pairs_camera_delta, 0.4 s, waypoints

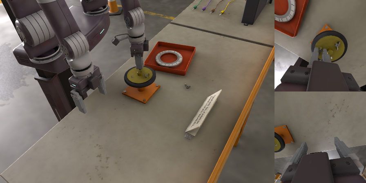R -156 28 812, 10 72 69, -57 61 -55, 94. L 11 -120 1027, 10 72 69, -9 69 -71, 17. Base. Camera 750, -9 -72 -69

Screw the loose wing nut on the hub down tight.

R: position x=+1 y=+1 z=+0 | L: position x=+0 y=-6 z=-4 rotation rx=+0.2 ry=+0.3 rz=+0.4 grip=+17 | base forward=+0 left=+0 turn_left=+0.0
